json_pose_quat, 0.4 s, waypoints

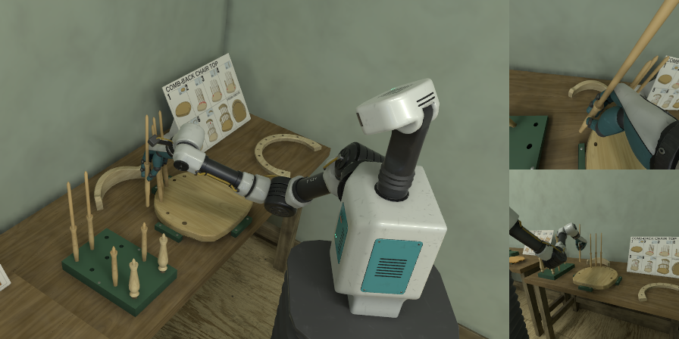R 566 -468 206, 28 19 -94, 56 -83 0, 6, tips 15 36 124, 24 56 126, 6 56 125, -10 41 57, -22 41 51. Base. Camera 348 838 1244, -6 -80 -60, -99 -1 12
{"arm": {"position": [0.566, -0.468, 0.206], "rotation": [0.049, -0.942, -0.290, -0.163], "gripper": 0.006, "thumb": [0.015, 0.036, 0.124], "index": [0.024, 0.056, 0.126], "middle": [0.006, 0.056, 0.125], "ring": [-0.010, 0.041, 0.057], "little": [-0.022, 0.041, 0.051]}, "base": [0.000, 0.000, 0.000]}

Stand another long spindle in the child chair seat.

{"arm": {"position": [0.507, -0.549, 0.215], "rotation": [0.055, -0.952, -0.266, -0.142], "gripper": 0.000, "thumb": [0.017, 0.049, 0.120], "index": [0.022, 0.049, 0.123], "middle": [0.006, 0.048, 0.121], "ring": [-0.010, 0.043, 0.056], "little": [-0.021, 0.041, 0.051]}}
